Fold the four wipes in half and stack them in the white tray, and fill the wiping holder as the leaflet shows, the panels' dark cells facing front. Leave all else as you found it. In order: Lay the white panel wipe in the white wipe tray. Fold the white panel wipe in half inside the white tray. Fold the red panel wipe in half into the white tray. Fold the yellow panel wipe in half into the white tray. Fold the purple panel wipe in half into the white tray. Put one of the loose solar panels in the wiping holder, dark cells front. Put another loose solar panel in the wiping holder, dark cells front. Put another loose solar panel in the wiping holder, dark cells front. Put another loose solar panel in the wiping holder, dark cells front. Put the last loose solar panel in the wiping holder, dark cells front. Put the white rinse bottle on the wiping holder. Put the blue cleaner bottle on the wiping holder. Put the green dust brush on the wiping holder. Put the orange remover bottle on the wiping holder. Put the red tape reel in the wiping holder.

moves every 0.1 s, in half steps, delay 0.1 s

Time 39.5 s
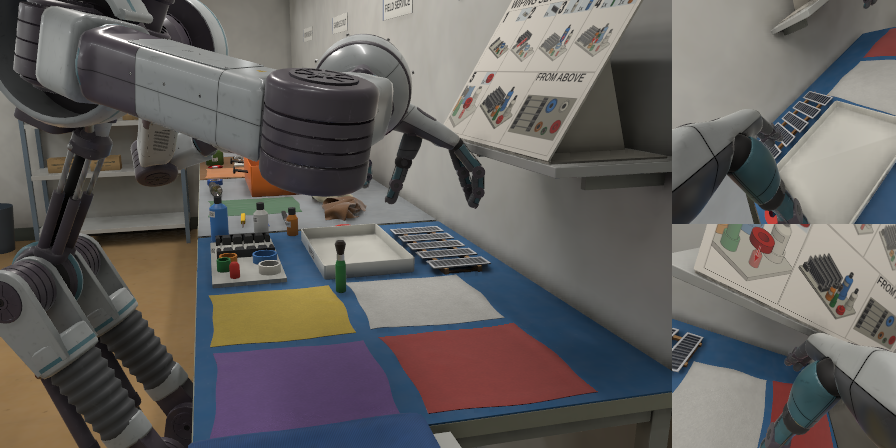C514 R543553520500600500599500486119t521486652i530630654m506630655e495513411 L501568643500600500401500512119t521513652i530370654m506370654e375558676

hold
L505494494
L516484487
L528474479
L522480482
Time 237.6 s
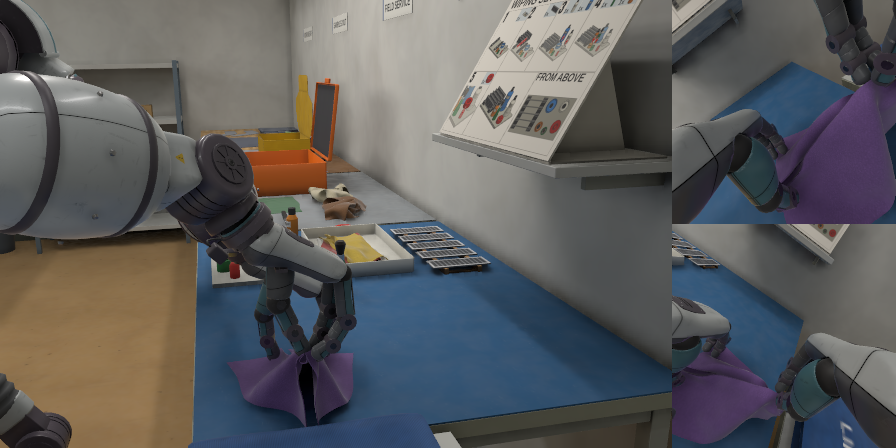C514 R491582432501600500598499520000t521547652i530565654m506565654e391496343 L485603474502600500402502480060t521482654i530402655m506402654e429559581

L500512500
L500508500
L500504500
L500504500
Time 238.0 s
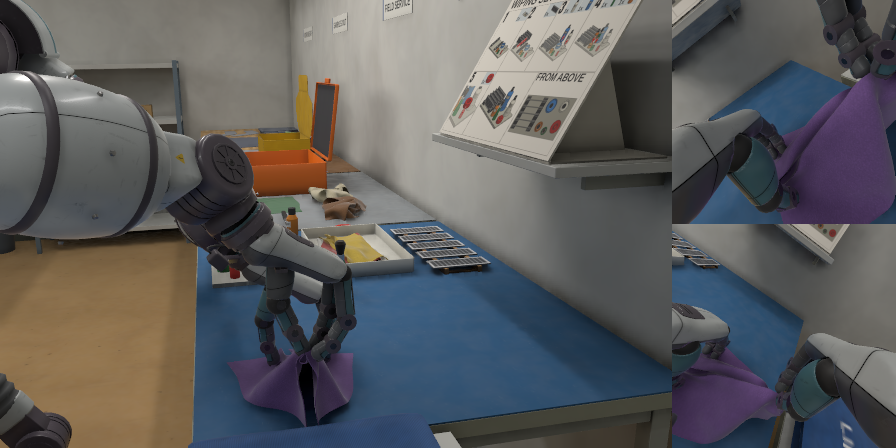C514 R491581432501600500598499520000t521547652i530565654m506565654e391496343 L485605474501600500402501480060t521482654i530402655m506402654e429559581

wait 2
Li500499500m500499500
Lt501505500i500496500m500496500
Lt501509499i500492500m500492500
Lt501514499i500490500m500490500
Lt501519499i500489500m500489500
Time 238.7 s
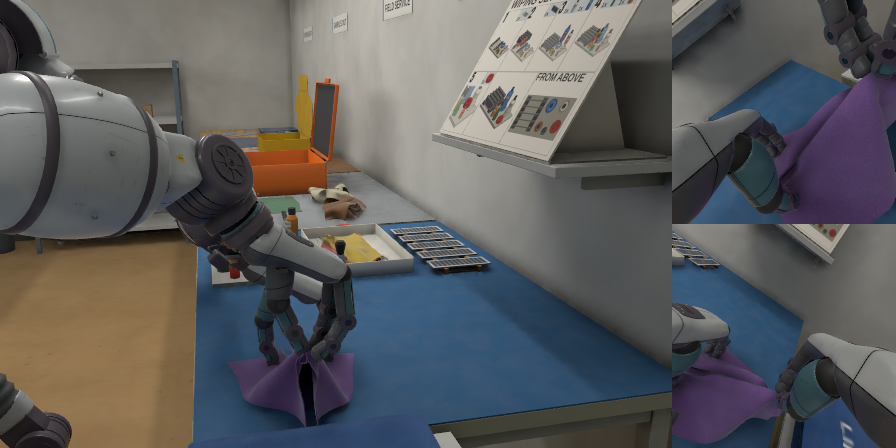C514 R491582432501600500598499520000t521547652i530565654m506565654e391496343 L485605474501600500402501480074t522488653i530395655m506395654e429559581

Lt500521499i500489500m500487500
Lt500518499i500490500m500486500
Lt500505500m500488500
Lt500496501m501492500
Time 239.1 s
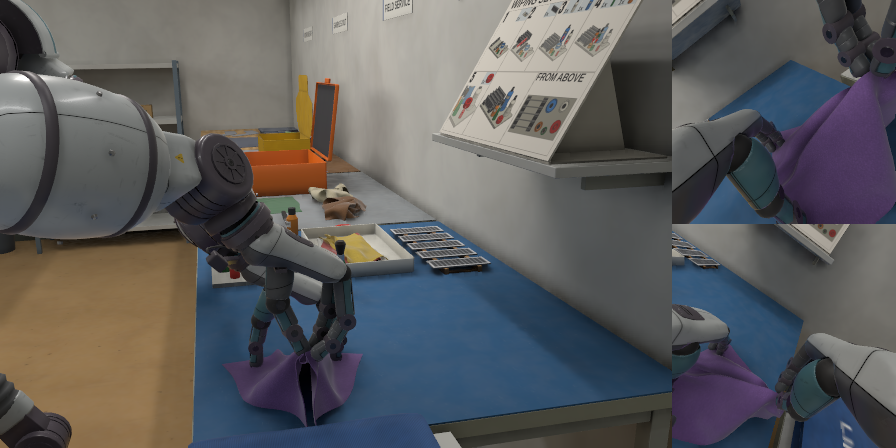C514 R491581432501600500598499520000t521547652i530565654m506565654e391496343 L484605474502600500402502480109t522510652i530382655m506380654e429560581

Lm500497500
Lt500493502i500502500m500503500
Lt500490502i500505501m500506500
hold
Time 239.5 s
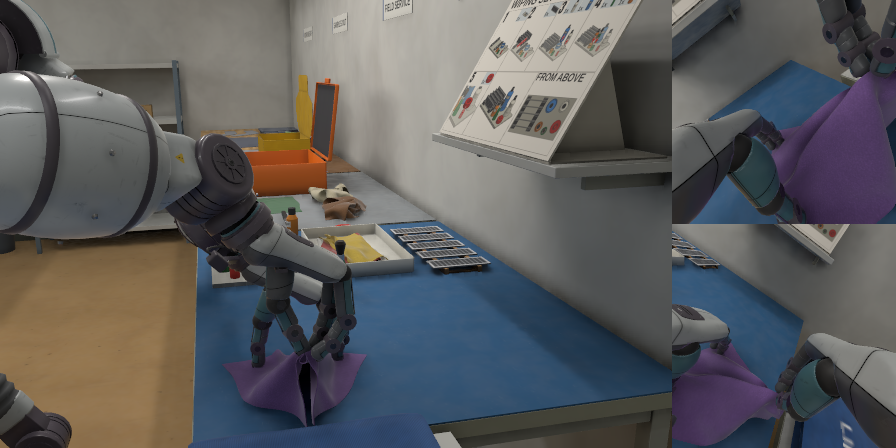C514 R491581432501600500598499520000t521547652i530565654m506565654e391496343 L484605474502600500402502481101t522503654i530383655m506381654e429559581

Lt500492501m500503500
Li500502500m500502500
hold
L500492500t500495500
L500482500t500496500m500501500
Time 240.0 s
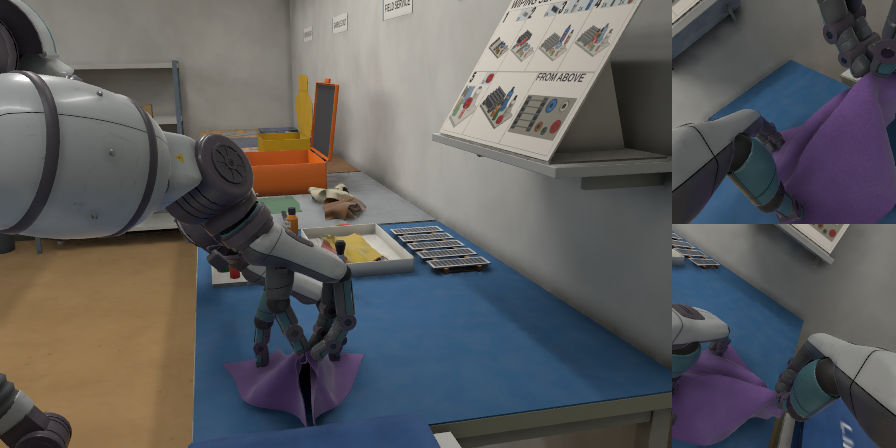C514 R491582432501600500598499520000t521547652i530565654m506565654e391496343 L484605474501600500402501481093t522498654i530387656m506384654e429559581

L500476497t500499500
L500476497t500507499i500495499m500497500e510488498
Le508490499
L500496500
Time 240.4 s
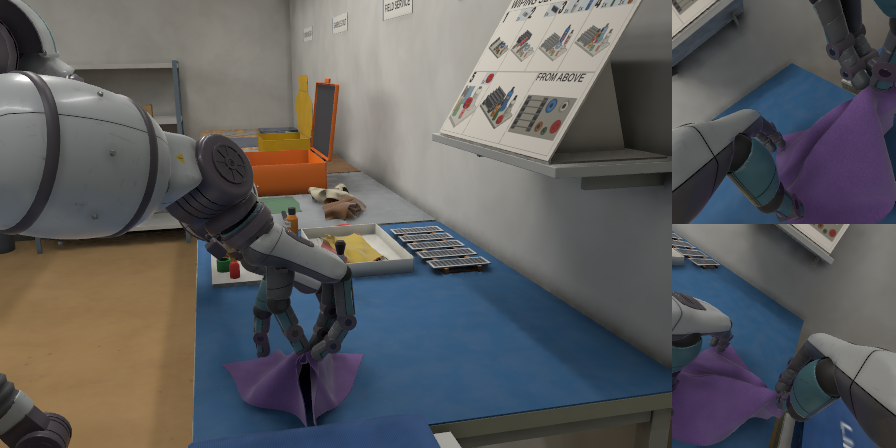C514 R491582432501600500598499520000t521547652i530565654m506565654e391496343 L485600474502600500402502480095t522499654i530384655m506383655e430558581

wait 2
Lt500501500
Lt500499500i500501500m500502500
Lt500495500i500505500m500505500
Lt500492500i500508500m500508500
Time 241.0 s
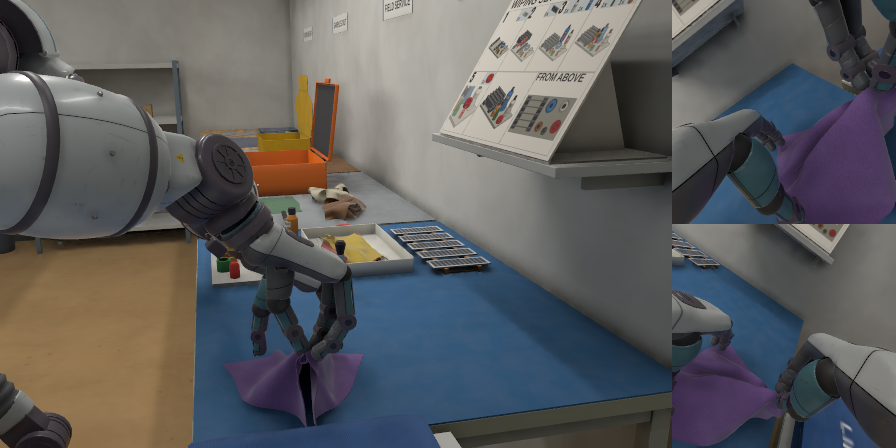C514 R491582432501600500598499520000t521547652i530565654m506565654e391496343 L484600474502600500402502480100t522502653i530382655m506382654e430557581

Lt500490500i500510500m500510500
Lt500490500i500510500m500511500
Lt500490500i500510500m500511500
Lt500490500i500510500m500511500
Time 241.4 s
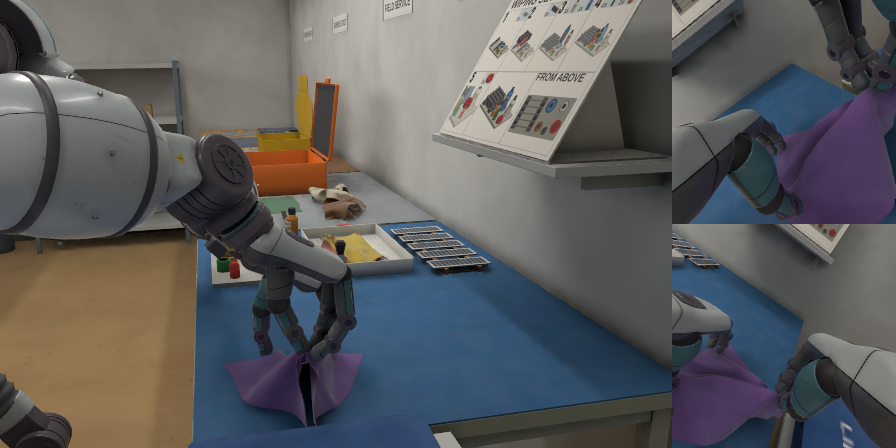C514 R491582432501600500598499520000t521547652i530565654m506565654e391496343 L484600474502600500402502480077t522491654i530394655m506394654e430557581

Lt500491500i500505500m500505500
Lt500498500i500505500m500505500
Lt500498500i500504500
Lt499497500
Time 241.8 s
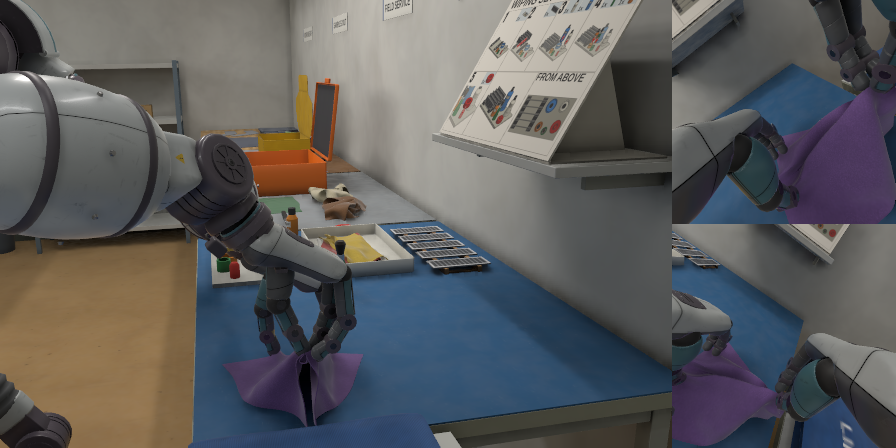C514 R491582432501600500598499520000t521547652i530565654m506565654e391496343 L484600474502600500402502480057t522481654i530404655m506405655e430557581

Li500502500
Lt500500499
Lt500499500
hold
hold
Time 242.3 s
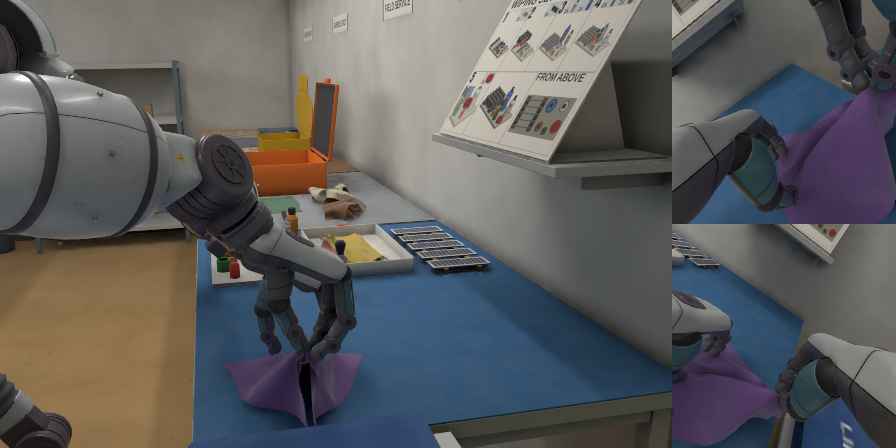C514 R491582432501600500598499520000t521547652i530565654m506565654e391496343 L484600474502600500402502480052t521478653i530407655m506406655e430557581

L494506498
L488512496
L490510497
hold
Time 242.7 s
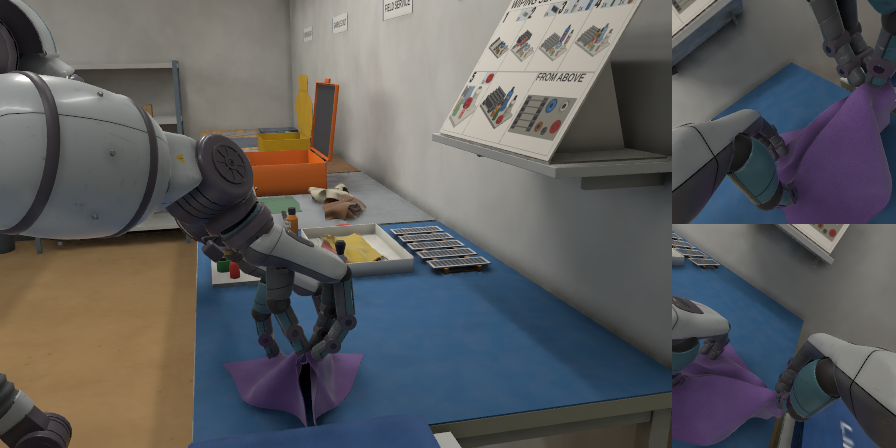C514 R491582432501600500598499520000t521547652i530565654m506565654e391496343 L483602473502600500402502480051t521478654i530407655m506406655e430559581

hold
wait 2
L498504499
L498508499
L497512500
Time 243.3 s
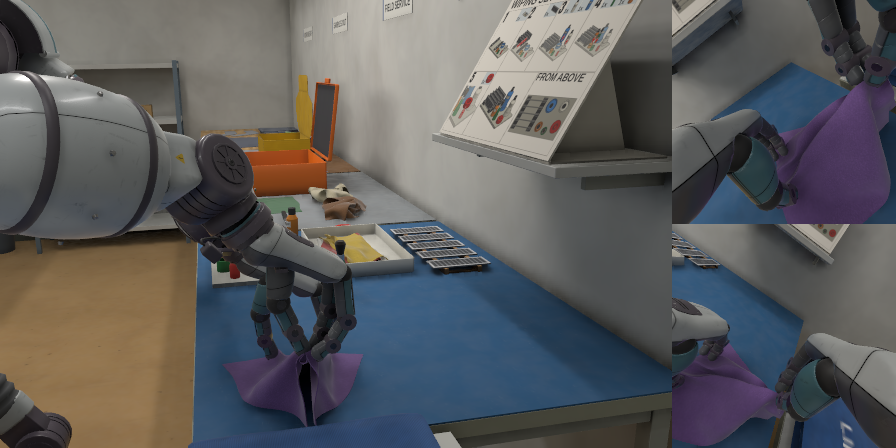C514 R491582432501600500598499520000t521547652i530565654m506565654e391496343 L483602473502600500402502481051t521478654i530407655m506406655e429559581

L499512502
L500512500
L500508500
L500506500
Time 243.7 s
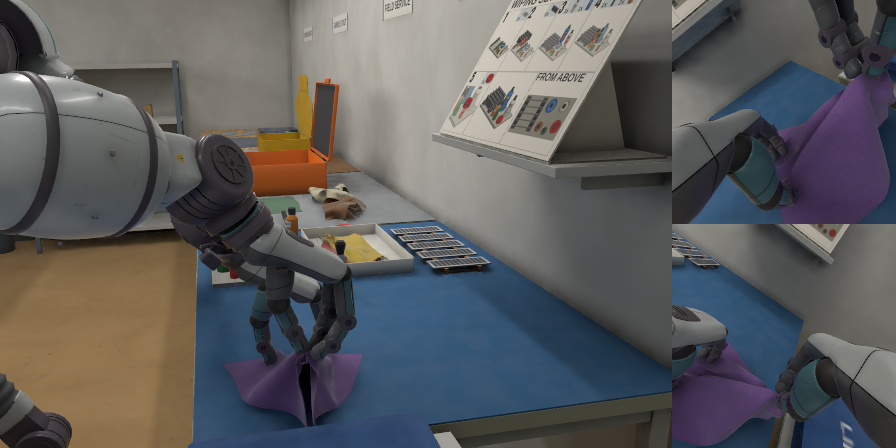C514 R491582432501600500598499520000t521547652i530565654m506565654e391496343 L482604473502600500402502481051t521478654i530407655m506406655e429560581

hold
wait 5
Lt500496500i500504500m500504500
Lt500493500i500508500m500507500
Lt500489500i500510500m500510500
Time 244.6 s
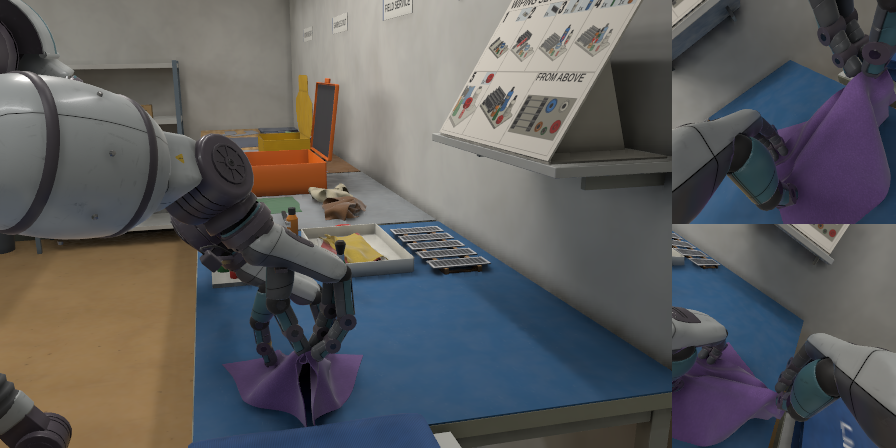C514 R491582432501600500598499520000t521547652i530565654m506565654e391496343 L482605473501600500402501481050t521477654i530407655m506407655e428560581

Lt500487500i500511500m500510500
Lt500500499i500506500m500505500
Li500505500m500505500
Lt501494498i500503499m500501499
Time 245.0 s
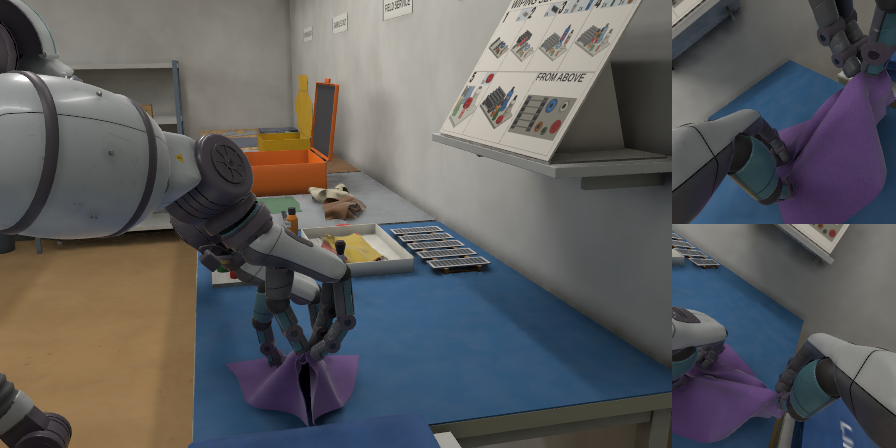C514 R491581432501600500598499520000t521547652i530565654m506565654e391496343 L482605473501600500402501481032t521471654i530420655m506418655e428560581

Lt501489499i500504499m500501499
Lt501487498i500505498m500501499
Lt500492499i500504499
hold
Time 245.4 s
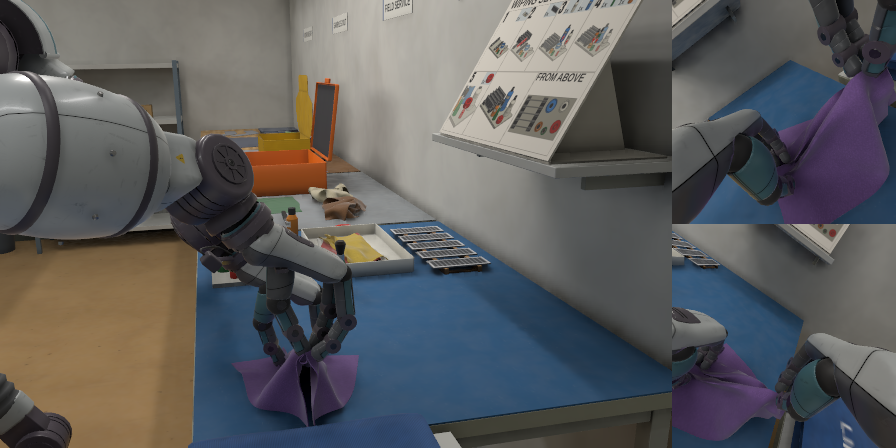C514 R491582432501600500598499520000t521547652i530565654m506565654e391496343 L482605473502600500402502481021t522463652i530424654m506420654e428560581

Lt500498500i500501500m500501500
Lt500498500i500502500m500502500
Lt500497500
Li500502500m500502500
Lt500497500i500502500m500502500
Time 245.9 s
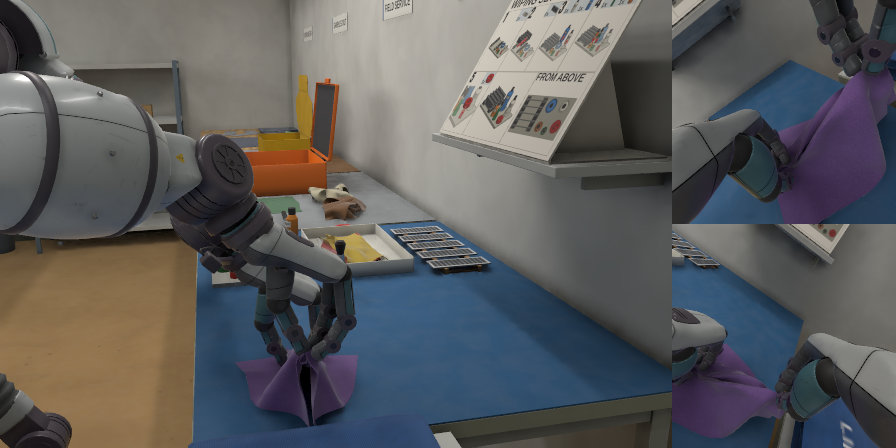C514 R491582432501600500598499520000t521547652i530565654m506565654e391496343 L482605473502600500402502480012t522458652i530427653m506423653e428560581

Lt500499500
Lt500501500
Li500499500
Lt499500500i501500500m500501500
Lt500497500i500502500m500502500
Lt500496499
Li500503499
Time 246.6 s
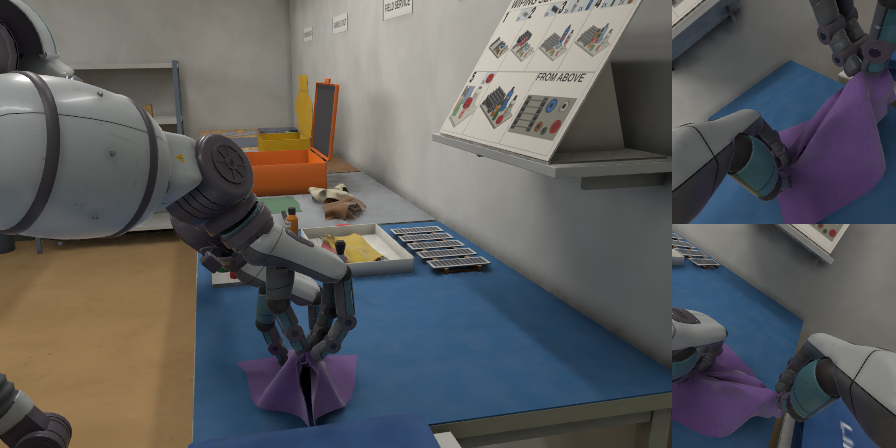C514 R491582432501600500598499520000t521547652i530565654m506565654e391496343 L482605473502600500402502480008t522456652i530430654m506426653e428560581

Lt500497499m500502500
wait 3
Lt500498500i500501500
hold
hold
Lt500497500i500502500m500501500
hold
Lm500502500
Lt500496499i500503499
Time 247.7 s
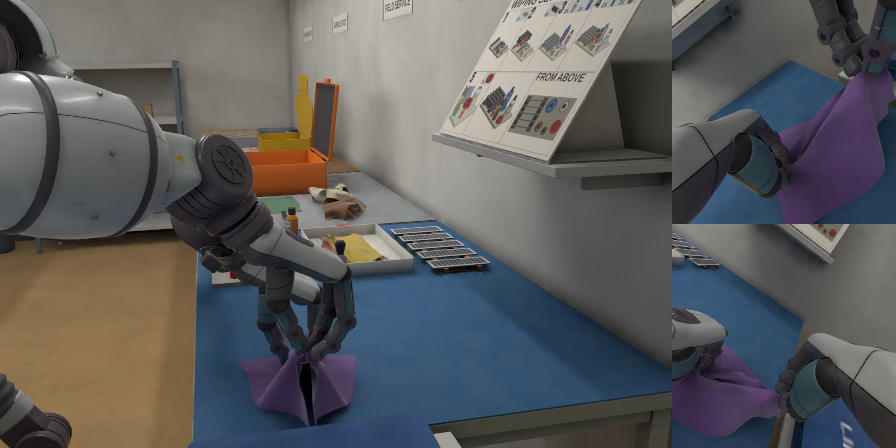C514 R491582432501600500598499520000t521547652i530565654m506565654e391496343 L482605473502600500402502480003t522454652i530432653m506429654e428560581

Lm500503499
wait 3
R500498500 L500494503
R500494500 L501484506
R500492500 L499470507500502500500e508484509
R500490500500498500500 L497462510i499503500e510480513
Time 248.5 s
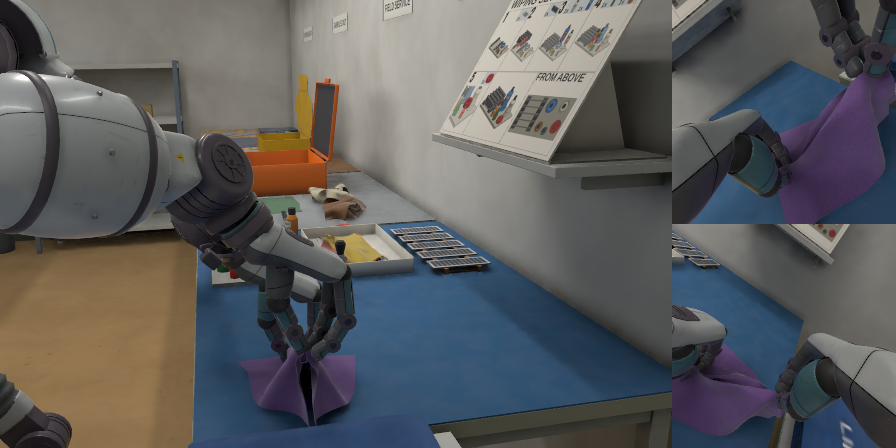C514 R491581432501600500598499520000t521547652i530565654m506565654e390496343 L482603474502600500402502481002t522453652i530432653m506430653e429559582

R500490500 L497458510499502502500e510482513
R500490500500498500500 L497462510500502503500t500496499
R502488501500496500500 L500460510i500503499
R503486500 L500460510500502500500m500502500
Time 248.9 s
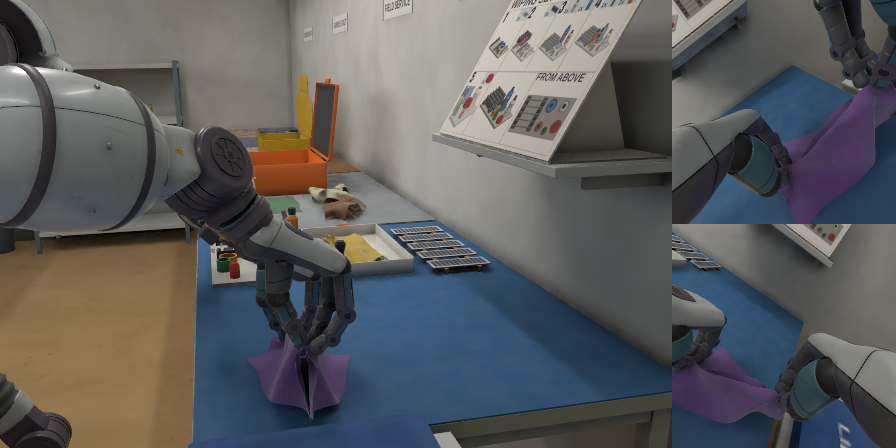C514 R491579432501600500598499522000t521547652i530565654m506565654e390495342 L482594476501600500402501482001t521453652i529433654m506430653e431555584

R501486498 L499462507i500504499
R500484500 L499464504502502501500
R499484502 L499464504t501495499e513480503
R500486500500498500500 L499462504e513478503
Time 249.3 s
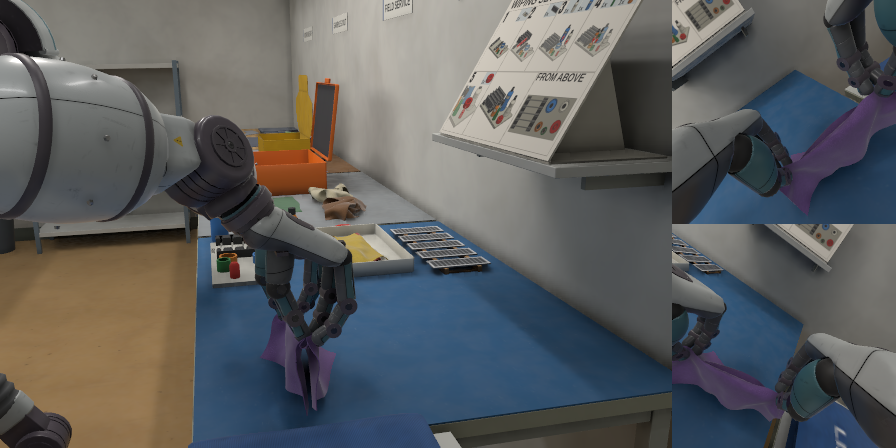C514 R491576432501600500597499523000t521547652i530565654m506565654e389495342 L482587478501600500401501483001t521453652i530433654m506431654e432554585

R501486498 L501462506500502500500
R502484501499498502500 L499464504i500504498m500502499
R500484500 L499464504t501494498
R500484500 L500462503
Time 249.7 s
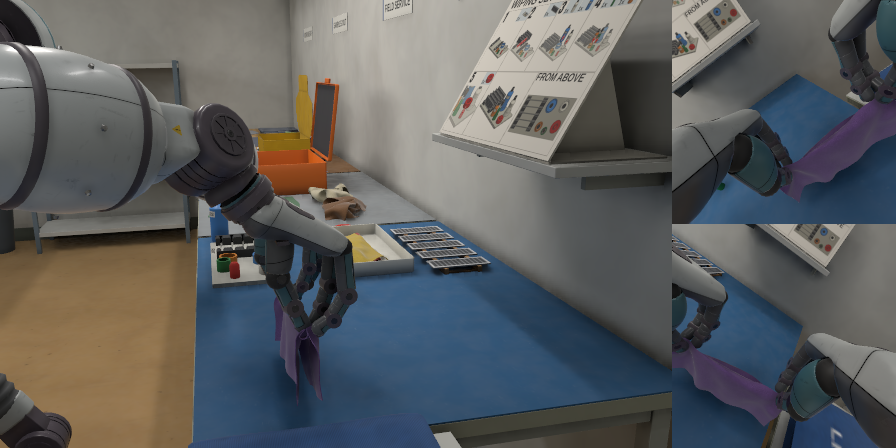C514 R491573432501600500597499524000t521547652i530565654m506565654e389494342 L481579479501600500401501484000t522453652i530433654m506431654e434550586

R500484500 L500462503500502503500m500502500e513478503
R500484500502498501500 L499466504i500505499e519464508
R500488500 L499470504e520458511
R502492501 L500478503e517464508
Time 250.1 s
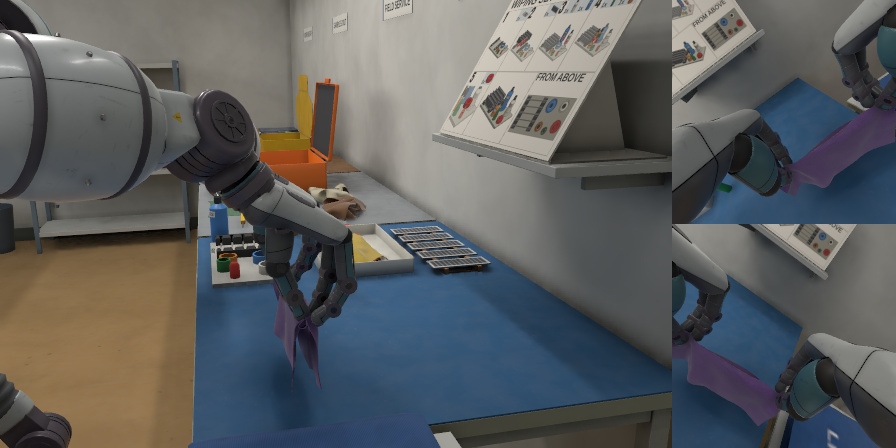C514 R491569432500600500597500525000t521547652i530565654m506565654e388493342 L481570480500600500401500485000t522452652i530433654m506432654e438543587

R502496501 Le509480505
L500498500
hold
hold
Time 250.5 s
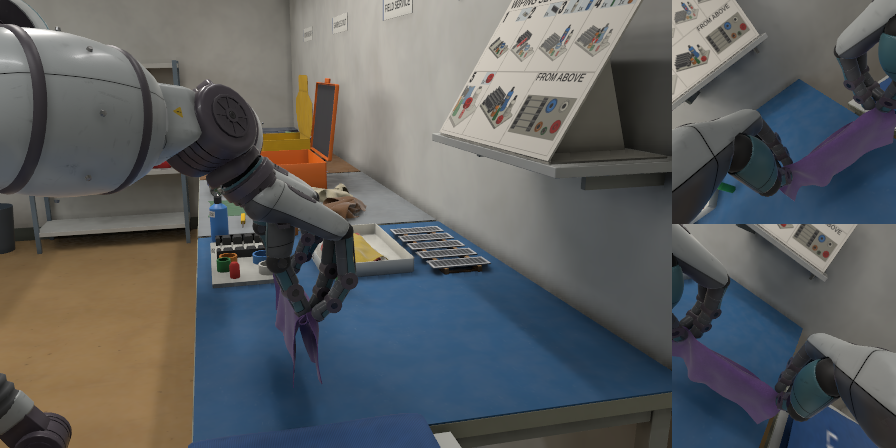C514 R491568432500600500597500525000t521547652i530565654m506565654e388493342 L481568480500600500401500485000t522452652i530433655m506432654e439540588

hold
hold
hold
hold
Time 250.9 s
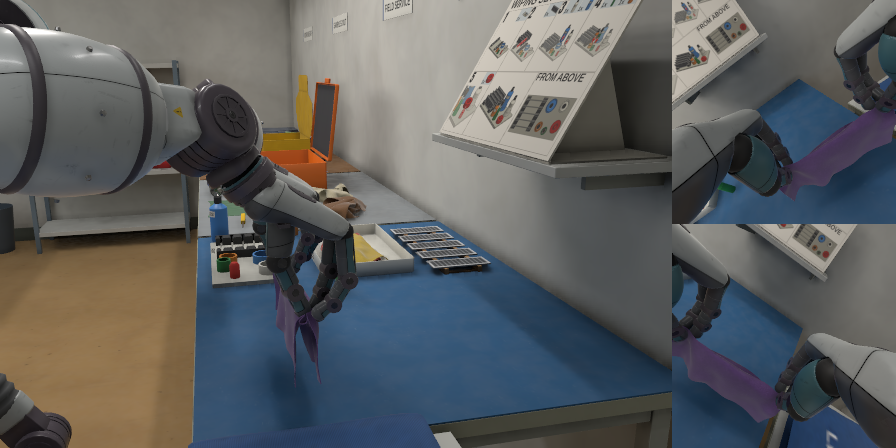C514 R491568432500600500597500525000t521547652i530565654m506565654e388493342 L481568480500600500401500485000t522452652i530433655m506432654e439540588

hold
hold
hold
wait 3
R509496508 L511496509e509476515
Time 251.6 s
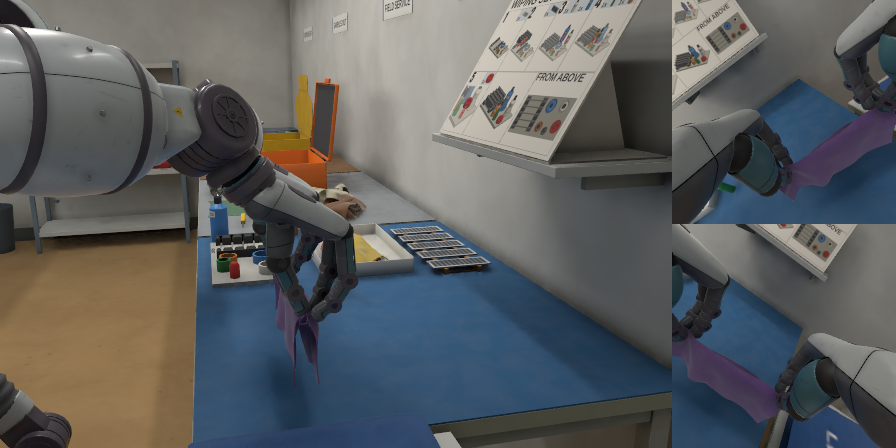C514 R491568432500600500597500525000t521547652i530565654m506565654e388493342 L481568480500600500401500485000t522452652i530433655m506432654e439540588

R522490520 L522490520e515454530
R536484535e547504518 L538482536e511456537
R546482545 L546482545e501472540
R550478546498500499500 L549480547e497478539
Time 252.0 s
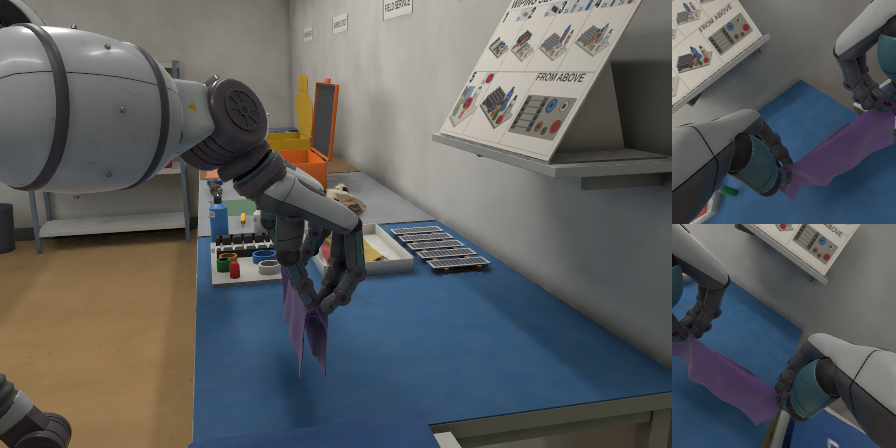C514 R495567436500600501597500525000t521547652i530565654m506565654e394494344 L485566483500600500401500486000t522453652i530433655m506432654e441533592

R550480546 L552478547e495478537
R549480545 L549480545e495480535
R548480546 L548482546
R548482549 L548484549
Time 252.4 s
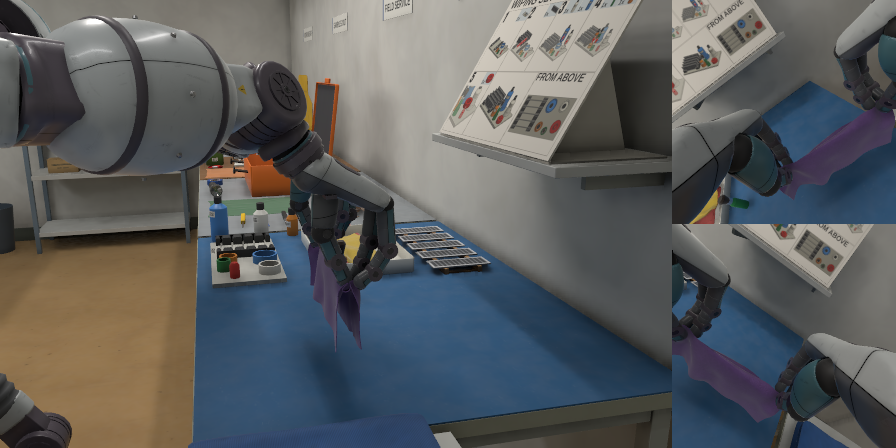C514 R507562447500600500597500525000t521547652i530565654m506565654e410496352 L497562495499600500401499486000t522453652i530433655m506432654e440528602

R547486553 L547486553
R542494557 L544494556
R539498560 L540498558e484488541
R539500560 L539500560e483488543
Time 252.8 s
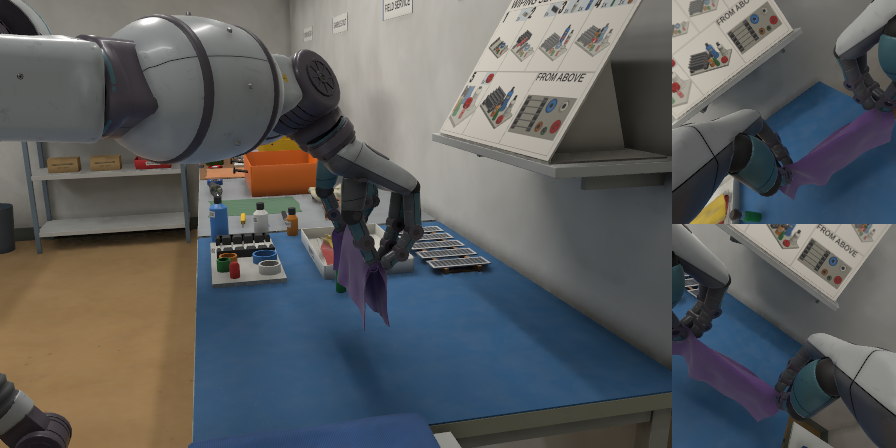C514 R516559458500600500597500525000t521547652i530565654m506565654e423498360 L507560506499600500401499486000t522453652i530433655m506432654e438526609

R540500558 L541498561e483490540
R539502560 L539502560e481506533
R539500560 L539500560e480510531
R539500560 L539502560
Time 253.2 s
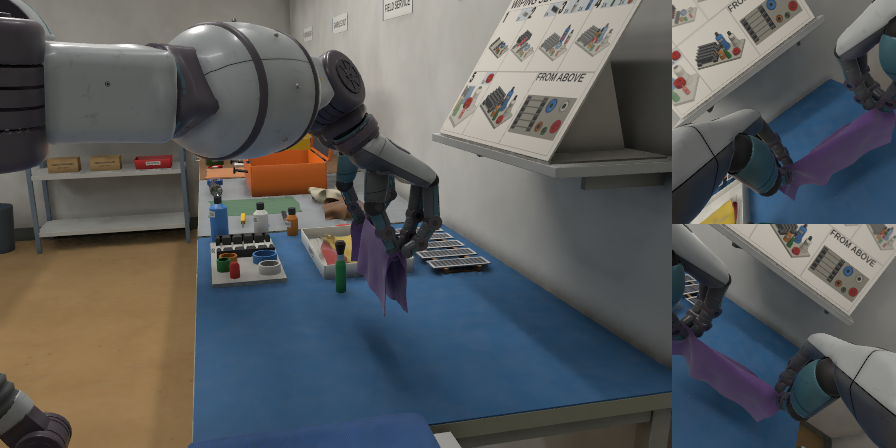C514 R525559471500600500597500525000t521547652i530565654m506565654e435500370 L515559519499600500401499486000t522453652i530433655m506432654e434526616

R541500561 L539498560
R541498561 L539498560
R536500560e546502555 L538500561
R527500563e539498550 L529500562
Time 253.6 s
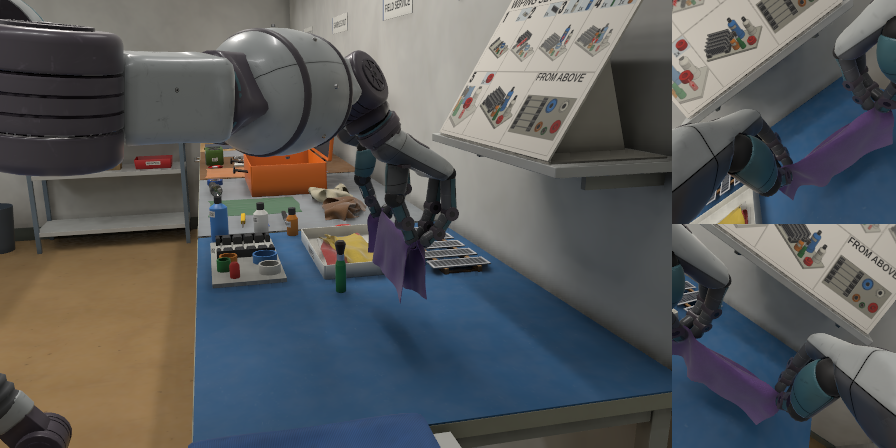C514 R532559482500600500597500525000t521547652i530565654m506565654e443502379 L523560530499600500401499486000t522453652i530433655m506432654e432525621

R517500565 L517500565
R501500568 L501500568
R489502571 L489502571e463496552
R483500571 L483500571e459492554
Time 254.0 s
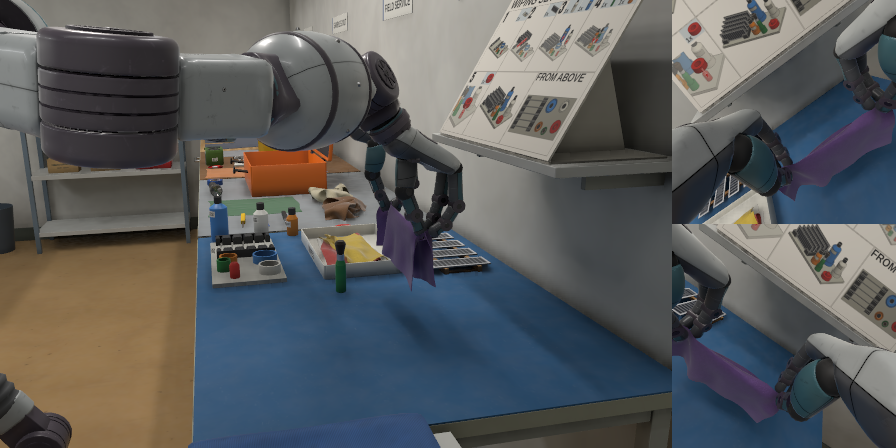C514 R536560496500600500597500525000t521547652i530565654m506565654e451502390 L527560544499600500401499486000t522453652i530433655m506432654e427524628

R485500573 L483500571498500499500e458494551
R485502573 L486502571e458496548
R486504571 L486504571e458496546
R486500571 L486500571e459494544
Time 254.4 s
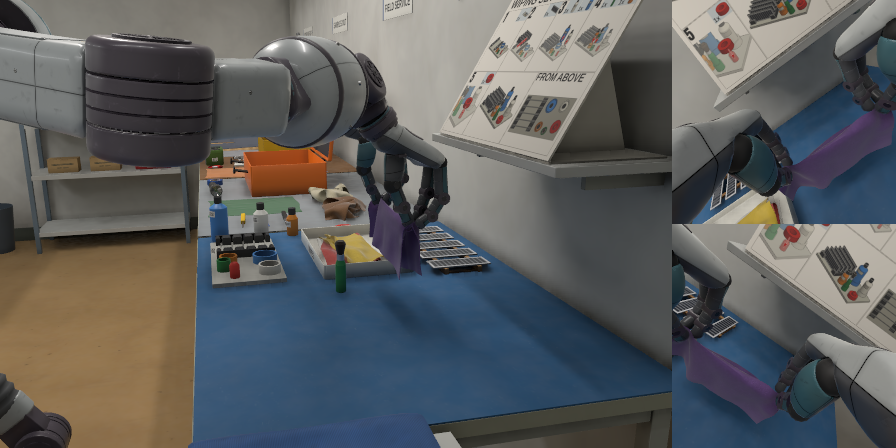C514 R533560513500600500597500525000t521547652i530565654m506565654e458504403 L523560561500600500401500486000t522453652i530433655m506432654e416523642

R485500570 L486500571e458492543
R483504571 L485504573e457492540
R485500573 L486498571
R485502573 L486502571
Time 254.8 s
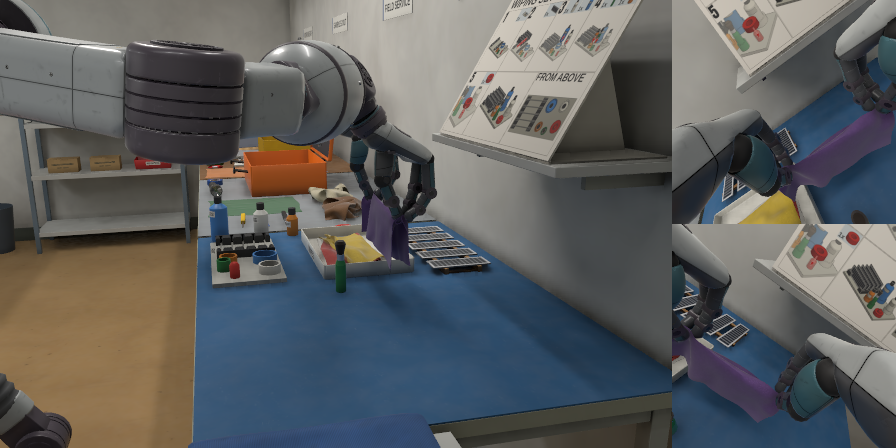C514 R530560528500600500597500525000t521547652i530565654m506565654e463505415 L520560576500600500401500486000t522453652i530433655m506432654e407521651

R486502571e521500560 L486502571
R486500571e519496559 L485502573
R485502573e517500562 L485502573
R485502573e515504564 L485500573
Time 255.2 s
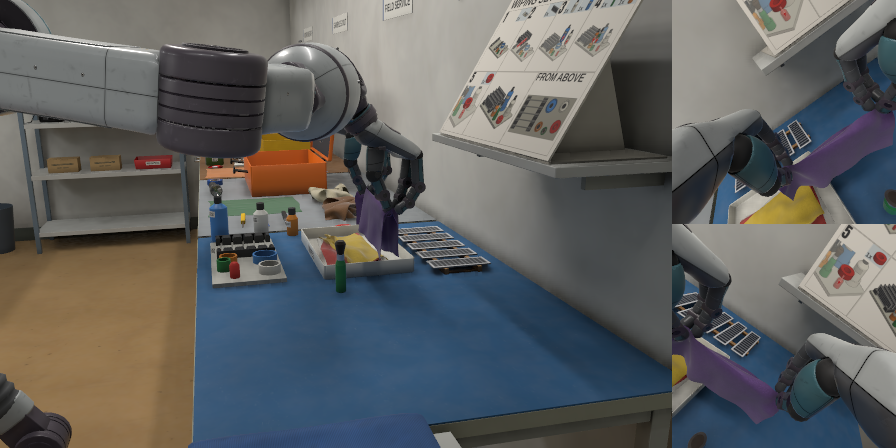C514 R527560542500600500597500525000t521547652i530565654m506565654e466505424 L517561589500600500401500486000t522453652i530433655m506432654e399520656

R485500570e514504563 L486500571
R480502569e511504560 L480504569
R476502568e508504560 L477504566
R470504566e506504556 L470504566
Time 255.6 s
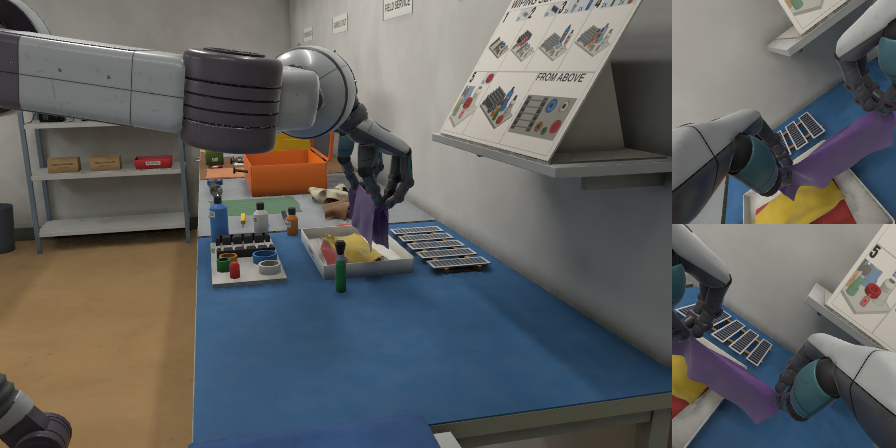C514 R523561559500600500597500525000t521547652i530565654m506565654e469506441 L513561606500600500401500486000t522453652i530433655m506432654e387517664

R464508564e504506555 L464508564
R462508562e504506555 L464506564
R462506562e502506555 L464506564
R462508562e500508557 L462508562
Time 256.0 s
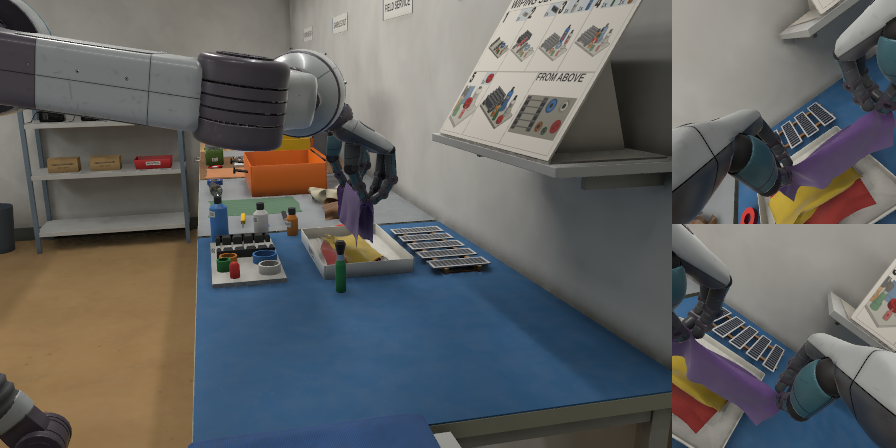C514 R517562571500600500597500525000t521547652i530565654m506565654e470507450 L507562618500600500401500486000t522453652i530433655m506432654e378515669

R464506564e499504558 L462504562
R462510562 L462506562
R464506561 L465506562
R470504550 L471508551
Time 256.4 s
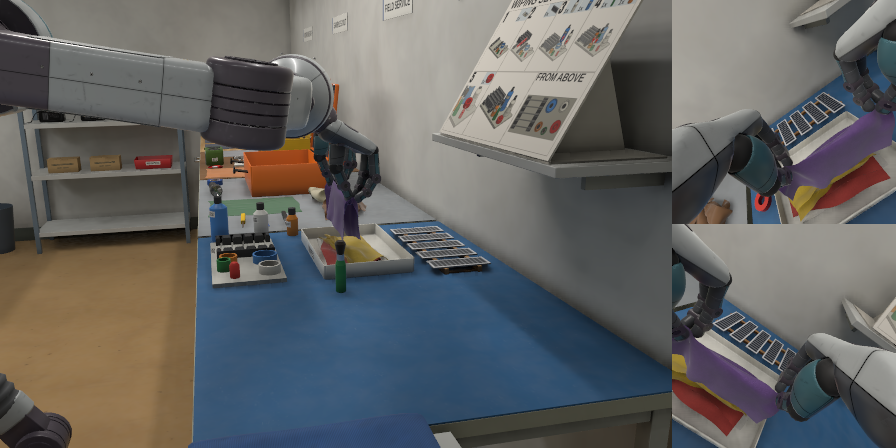C514 R508564586500600500597500525000t521547652i530565654m506565654e470509465 L498564633500600500401500486000t522453652i530433655m506432654e364510675

R481502536 L481504536
R491502518 L489502517
hold
hold
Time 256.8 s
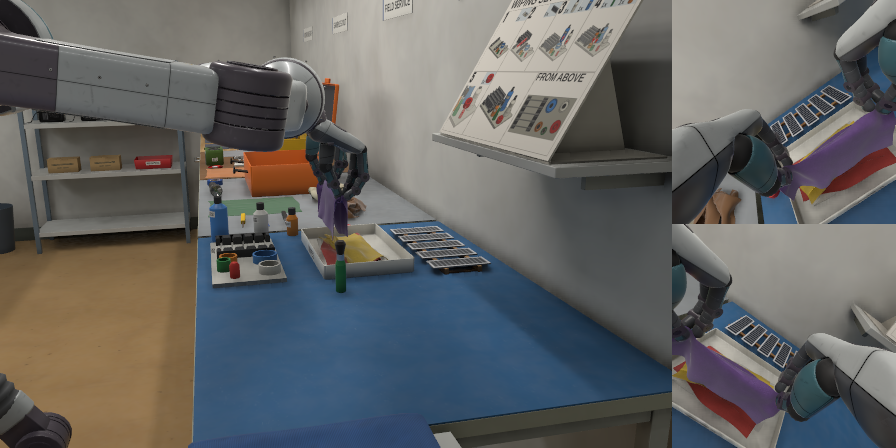C514 R504564592500600500597500524000t521547652i530565654m506565654e469510470 L495565640500600500401500486000t522453652i530433655m506432654e360509676

hold
hold
hold
hold
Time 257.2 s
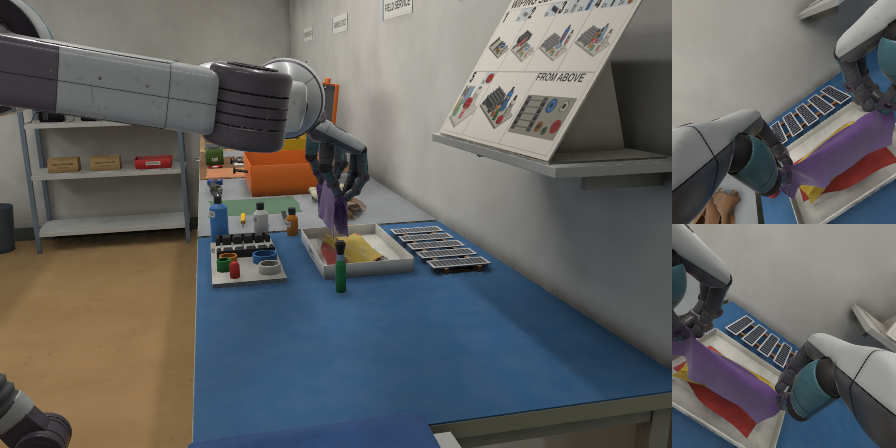C514 R504565592500600500597500525000t521547652i530565654m506565654e469510469 L495565640500600500401500486000t522453652i530433655m506432654e360509676

hold
hold
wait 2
R496504499 L496504499
R488508498e501498498 L488508498
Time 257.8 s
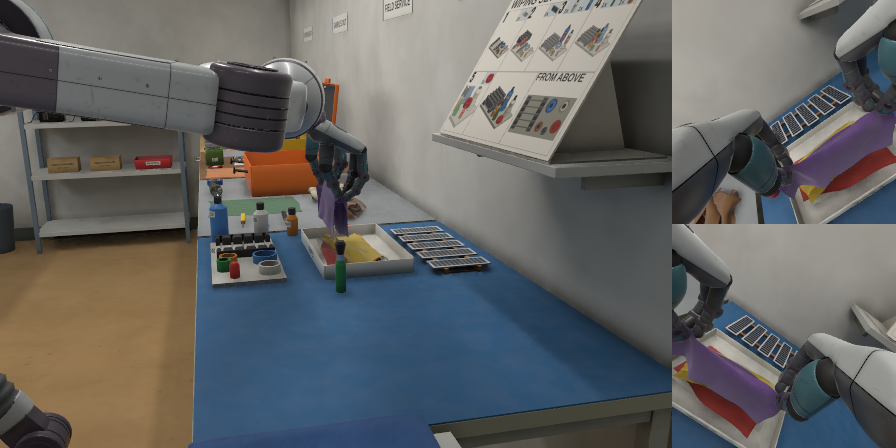C514 R504565592500600500597500525000t521547652i530565654m506565654e469510469 L495565640500600500401500486000t522453652i530433655m506432654e360509676

R481514495 L481514498
R477518494 L475518495
R475522493 L474520494
R475520495 L477520494e481490505
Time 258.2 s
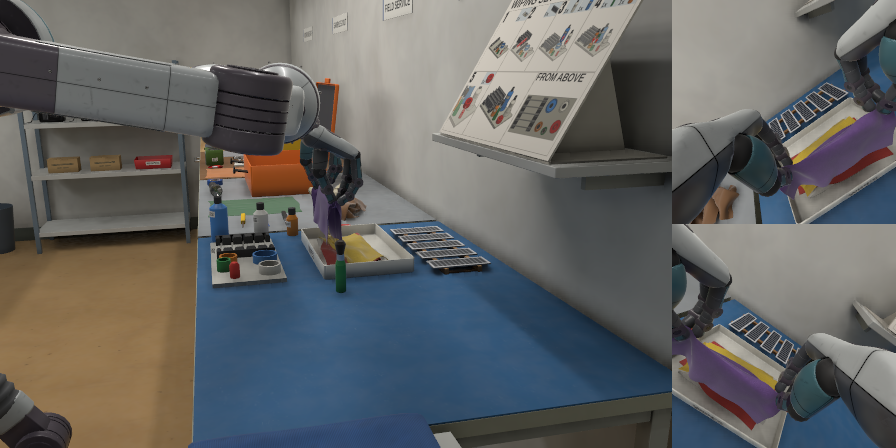C514 R500568591500600500597499525000t521547652i530565654m506565654e469511468 L490568639500600500401500486000t522453652i530433655m506432654e357509677

R484520497499500502500 L485520496
R494520498 L494520498
R506522499 L503524500
R513520503 L512520502
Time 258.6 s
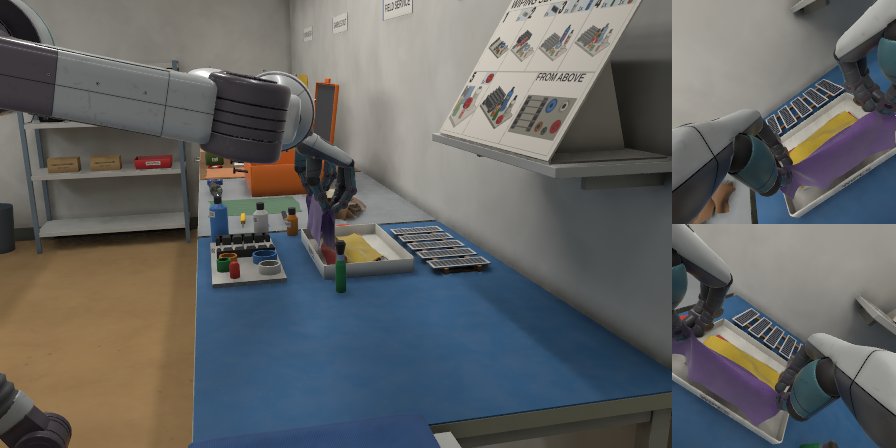C514 R498573590500600500597500525000t521547652i530565654m506565654e468514468 L488573638500600500401500486000t522453652i530433655m506432654e354509677

R517518504 L516518503
R517518504 L517518504
R516518503 L517518504
R516518503e499502504 L517518504
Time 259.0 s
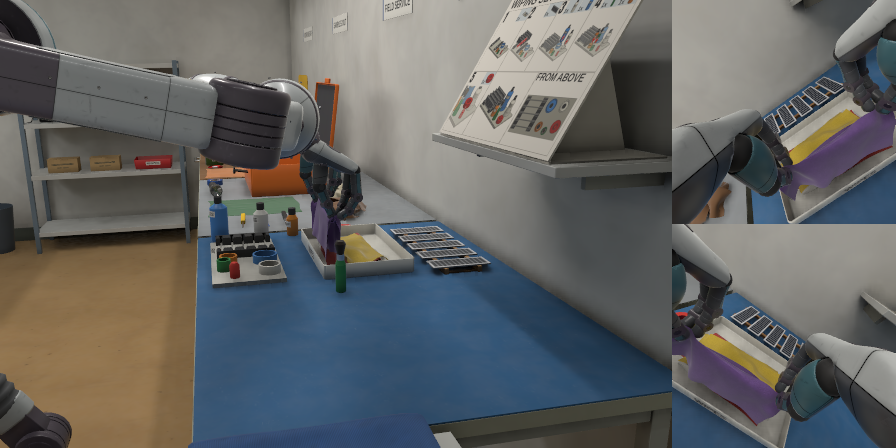C514 R501576591500600500597500525000t521547652i530565654m506565654e468516469 L491576639500600500401500486000t522453652i530433655m506432654e357510676

R517518504 L516518505
R517516504 L516518503
R517516504 L516516503
R519514502500500500500 L516514503
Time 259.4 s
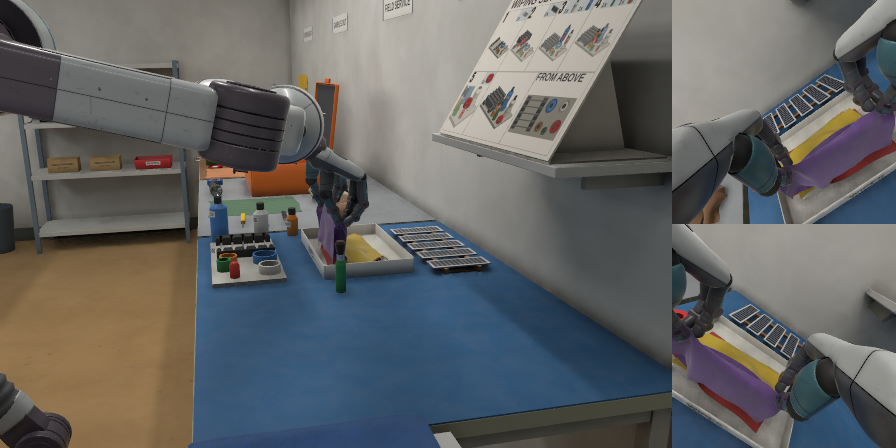C514 R505580592500600500597500525000t521547652i530565654m506565654e467517470 L495581640500600500401500486000t522453652i530433655m506432654e361513675

R519514502500500503500 L516512503500500503500
R517514504 L515514504
R517514504 L516514503
R517514504500500500500 L515516504
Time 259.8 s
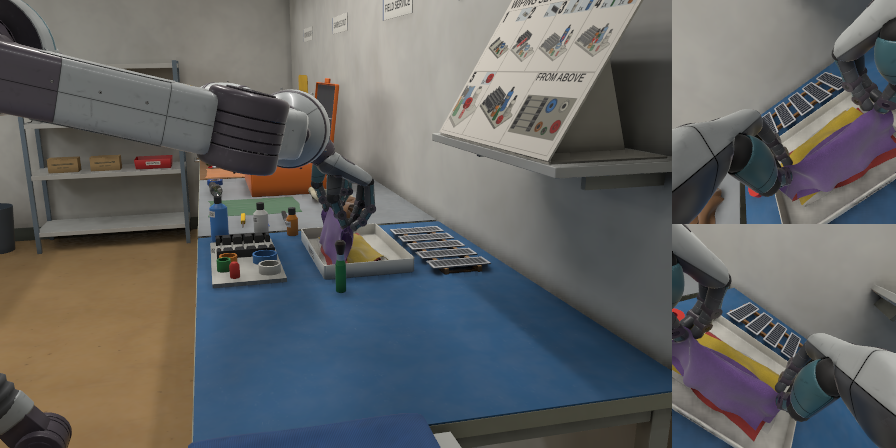C514 R508583593498600500597502525000t521547652i530565654m506565654e467518471 L498583640498600500401498486000t522453652i530433654m506432654e363515674

R517514504499500502500 L516514503499500502500
R517514504 L516512503
R517514504e498500509 L515514504500500503500
R519514502500500503500e498500509 L513516503
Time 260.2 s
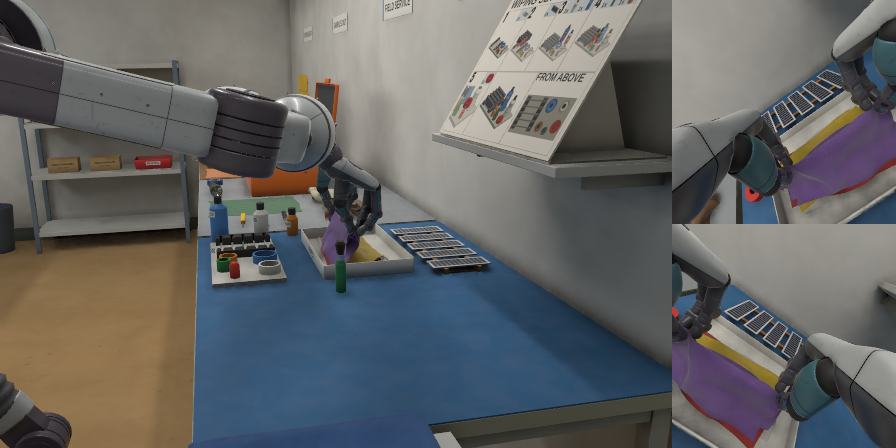C514 R512586593497600499597503525000t521547652i530565654m506565654e466519474 L501586641497600499401497486000t522453652i530433654m506432654e367517672

R520514504e498502509 L516514503
R519518502 L516516503500500503500
R517516504499500502500 L515516504
R519514505 L516514503
